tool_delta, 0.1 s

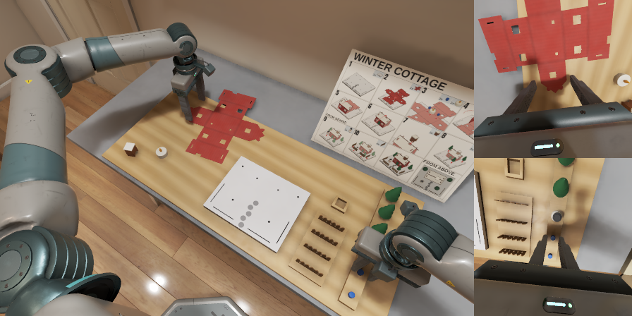R 286 703 132, 0 100 0, 83 0 -55, 29. L -161 706 670, 0 100 1, -38 1 -93, 89. Base. Camera 759, -2 84 54, 100 2 0

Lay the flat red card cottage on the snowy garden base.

R500500500 L505500500500501501500 B500500500
